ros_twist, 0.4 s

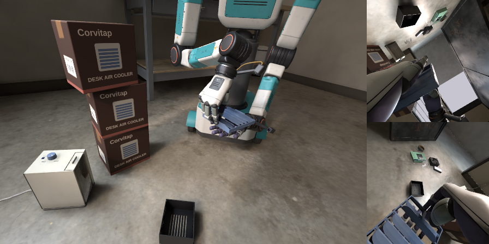R 407 -46 314, -19 11 -98, 84 -49 -22, 0, tips 15 42 121, 21 56 121, 4 53 122, -12 50 119, -28 51 107. L 366 19 332, 47 -21 86, -62 62 49, 27, tips 55 -104 74, 27 -140 93, 4 -151 96, -18 -143 92, -40 -121 81. Camera 919 -44 575, -85 -19 -49, -24 97 5

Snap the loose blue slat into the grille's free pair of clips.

right_twist: {linear: {x: -0.003, y: -0.001, z: -0.019}, angular: {x: 0.01, y: 0.00, z: -0.07}}
right_gripper: {position: 0.001}
right_thumb: {thumb_x: -0.004, thumb_y: 0.000, thumb_z: -0.001}
right_index: {index_x: 0.000, index_y: 0.000, index_z: 0.000}
right_middle: {middle_x: 0.000, middle_y: 0.000, middle_z: 0.000}
right_ring: {ring_x: 0.000, ring_y: 0.000, ring_z: 0.000}
right_little: {little_x: 0.000, little_y: 0.000, little_z: 0.000}
left_twist: {linear: {x: 0.000, y: 0.000, z: 0.000}, angular: {x: 0.00, y: 0.00, z: 0.00}}
left_gripper: {position: 0.026}
left_thumb: {thumb_x: 0.000, thumb_y: 0.000, thumb_z: 0.000}
left_index: {index_x: 0.000, index_y: 0.000, index_z: 0.000}
left_middle: {middle_x: 0.000, middle_y: 0.000, middle_z: 0.000}
left_ring: {ring_x: 0.000, ring_y: 0.000, ring_z: 0.000}
left_little: {little_x: 0.000, little_y: 0.000, little_z: 0.000}
